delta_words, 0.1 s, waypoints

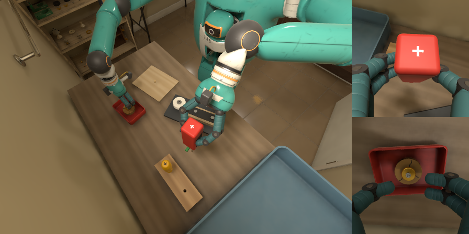R -271 595 387, 2 100 -1, 73 -2 -68, 40, tips 0 -30 132, 12 27 130, -12 27 131. L 20 388 145, -42 71 -56, -78 2 62, 36, tips 0 32 146, 12 -21 146, -12 -21 146. Base. Camera 675, -6 89 45, 100 7 0

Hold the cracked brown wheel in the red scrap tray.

R left 5 down 2 tipaway 0 open 1t500499498i500500500m500500500 L right 1 up 1 tipaway 0 close 15t500474492i500521492m500520493 B500500500
